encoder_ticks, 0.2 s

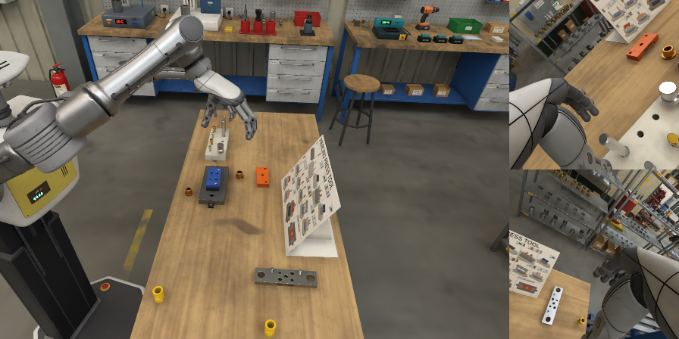R joints 121 23 -68 50 -99 92 -127, 659 129 573, 0 0 -100, 100 0 0, 104, tips 9 -10 133, 25 112 135, 7 113 135, -11 113 131. L joints -30 83 24 72 109 -53 -37, 361 848 148, -1 0 -100, -100 0 1, 67, tips 12 -9 133, 26 -92 135, 7 -92 136, -11 -43 71. Torso joints 832. Base. Camera 920 -565 1031, -20 75 -63, 96 29 3
3423,2307,1271,2618,919,3092,603,104,9,-10,133,25,112,135,7,113,135,-11,113,131,1708,2992,2321,2868,3285,1442,1624,67,12,-9,133,26,-92,135,7,-92,136,-11,-43,71,832,0,0,2048

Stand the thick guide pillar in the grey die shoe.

3423,2305,1271,2616,919,3092,603,104,9,-10,133,25,112,135,7,113,135,-11,113,131,1712,2991,2320,2865,3287,1439,1621,67,12,-9,134,25,-92,135,7,-92,136,-11,-44,71,832,0,0,2048
